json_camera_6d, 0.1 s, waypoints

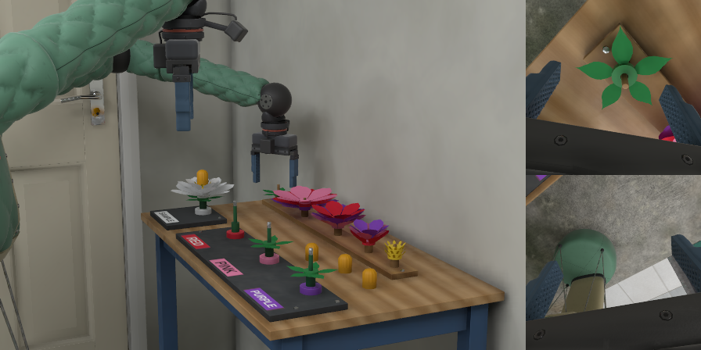R -120 -90 1358, 1 98 21, 4 21 -98, 110. L 30 13 2260, 0 98 21, 84 11 -53, 100. Camera 565, -1 -98 -21
{"right": {"position": [-0.120, -0.090, 1.358], "rotation": [0.999, -0.015, 0.040, 0.042, 0.212, -0.976], "gripper": 0.110}, "left": {"position": [0.030, 0.013, 2.260], "rotation": [0.544, -0.179, 0.820, 0.839, 0.112, -0.533], "gripper": 0.100}}

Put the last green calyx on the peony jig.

{"right": {"position": [-0.120, -0.090, 1.358], "rotation": [0.999, -0.016, 0.040, 0.042, 0.212, -0.976], "gripper": 0.110}, "left": {"position": [0.030, 0.017, 2.261], "rotation": [0.540, -0.184, 0.821, 0.842, 0.108, -0.529], "gripper": 0.100}}
